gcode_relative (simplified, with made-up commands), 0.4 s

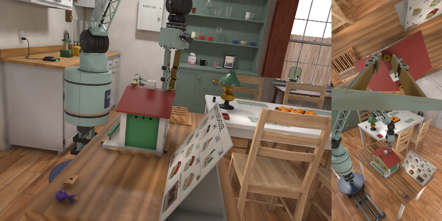R 548 -483 278, -1 0 -100, -58 -82 0, 39. Base. Camera 597 -1664 496, -4 96 -28, 99 8 11

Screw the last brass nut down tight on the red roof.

G91 G1 X-0.6 Y-0.9 Z0.4 A0.1 B0.1 C34.6 S39.3
